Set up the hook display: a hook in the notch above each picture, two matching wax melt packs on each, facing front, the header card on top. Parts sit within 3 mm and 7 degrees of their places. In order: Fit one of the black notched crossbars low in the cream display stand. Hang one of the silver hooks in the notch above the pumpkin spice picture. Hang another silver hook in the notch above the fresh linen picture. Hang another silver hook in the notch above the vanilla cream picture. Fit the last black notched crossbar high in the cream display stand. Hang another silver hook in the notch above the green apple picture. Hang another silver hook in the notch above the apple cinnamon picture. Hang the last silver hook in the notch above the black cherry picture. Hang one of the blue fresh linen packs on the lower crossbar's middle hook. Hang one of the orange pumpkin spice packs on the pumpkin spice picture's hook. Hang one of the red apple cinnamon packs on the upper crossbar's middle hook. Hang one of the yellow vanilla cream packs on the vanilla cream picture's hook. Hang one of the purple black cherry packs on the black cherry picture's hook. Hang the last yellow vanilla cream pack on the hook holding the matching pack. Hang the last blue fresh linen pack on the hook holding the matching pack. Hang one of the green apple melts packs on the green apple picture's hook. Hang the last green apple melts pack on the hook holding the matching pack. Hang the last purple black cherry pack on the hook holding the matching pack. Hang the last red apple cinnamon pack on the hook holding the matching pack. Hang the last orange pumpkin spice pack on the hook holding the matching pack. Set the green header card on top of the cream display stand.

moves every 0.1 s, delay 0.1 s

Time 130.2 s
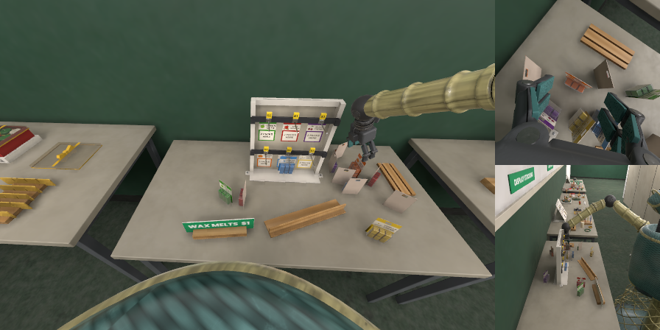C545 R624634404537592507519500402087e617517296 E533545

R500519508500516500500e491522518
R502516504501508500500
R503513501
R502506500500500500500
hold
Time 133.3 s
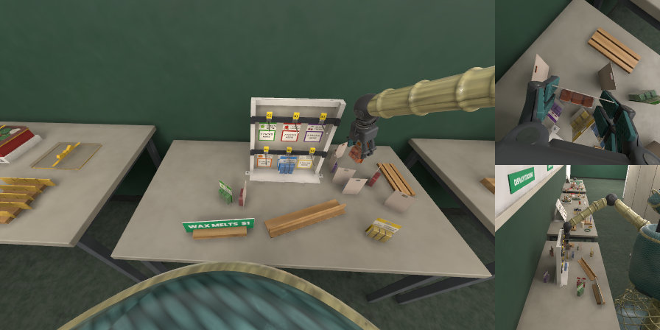C545 R621629403534592519535506407072e619512291 E533545

R474488476501482501500e510480474
R473491473501482501500e511483474
R472496471501482500500e509485476
R470498469501482500500e508486478
R468501466501482500500e508487478
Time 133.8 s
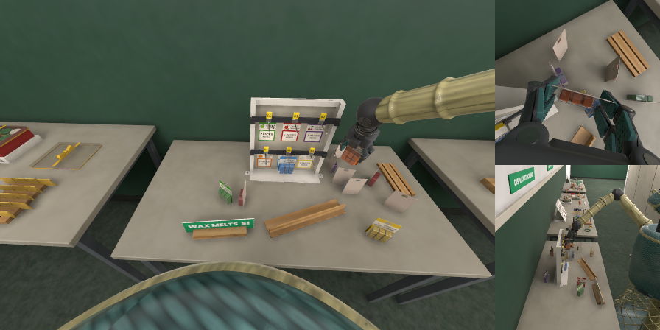C545 R606623390525591533566509425072e623501277 E533545

R467504464501482500500e507489480
R466506463500482500500e505491482
R463508463500482500500e504492486
R460509465500482500500e501494491
R458510468500483500500e498496497
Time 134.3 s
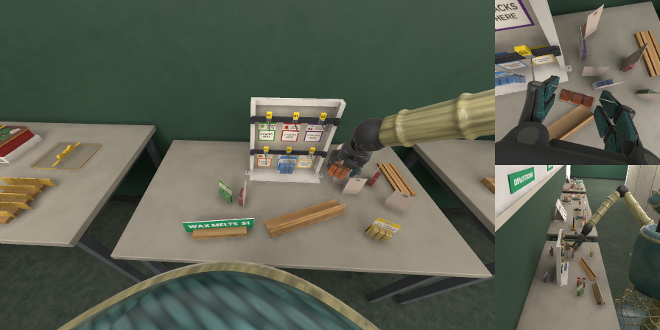C545 R585625368511590542589509456072e626493266 E533545

R456511475500484499500e494499506
R453512480500485499500e490501513
R450512487500487499500e485503521
R449512494499488499500e479505527
R448513501499490498500
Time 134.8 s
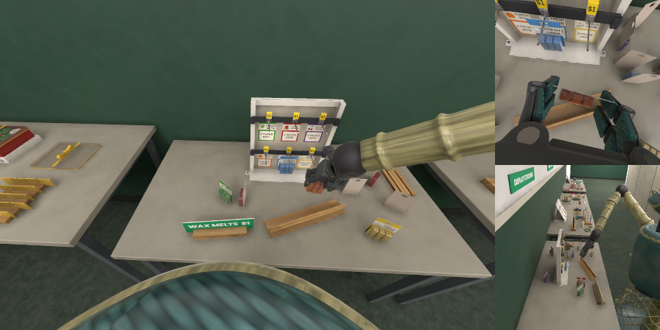C545 R561631357502590545598508481072e621493271 E533545

R449513507499493498500
R449512514499495498500
R450511518500496498500
R454510522500497498500
R459509524499498498500e464513530
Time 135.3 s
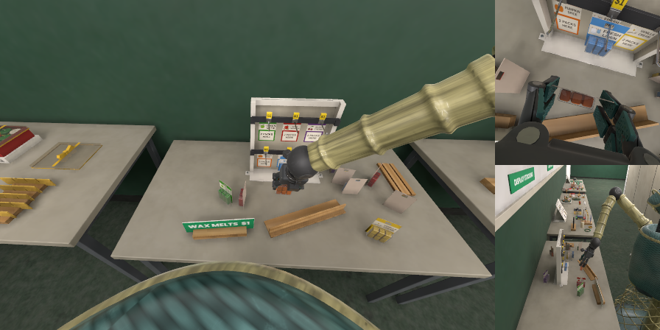C545 R533637362500590543600503494072e602497291 E533545

R468508526
R479507526500500499500
R490504521
R497502515
R501500508
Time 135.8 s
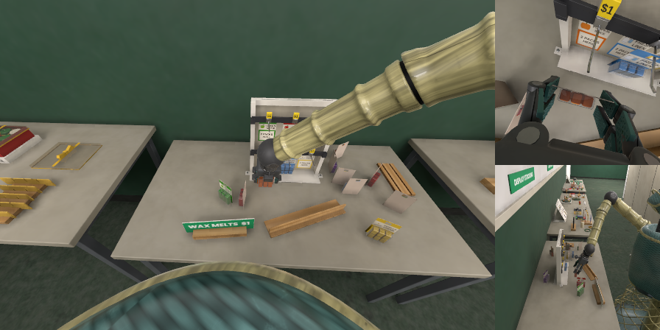C545 R518642376502591542600500495072e587504304 E533545

hold
hold
hold
R501501506
R501502513501500500500
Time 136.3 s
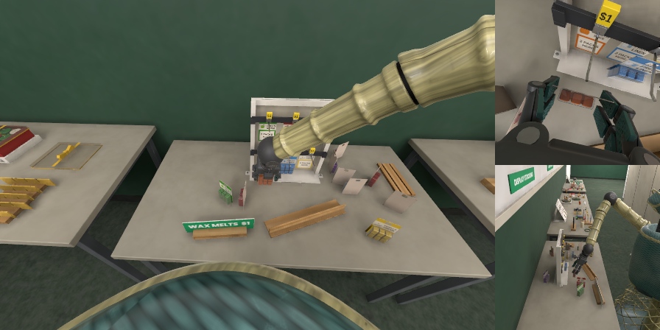C545 R518642378502591542600500496072e586504304 E533545

R502504516
R502504516501500500500
R501503519502500500500e499510506
R501502523504500500500e498510507
R501501525504500500500e497509507
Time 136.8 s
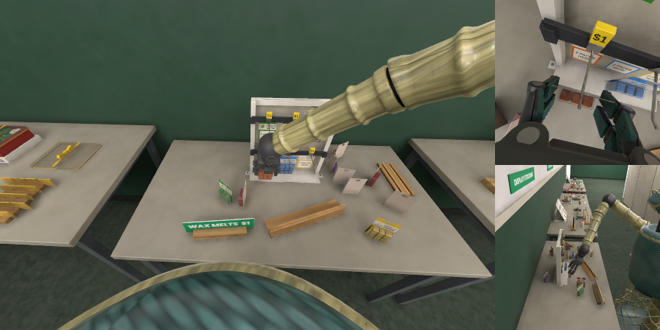C545 R519644389502589545600500495072e585509308 E533545

R500500524504500500500e495508507
R499502518503500500500e496508506
R500503510503500500500
R500502504
R500500501
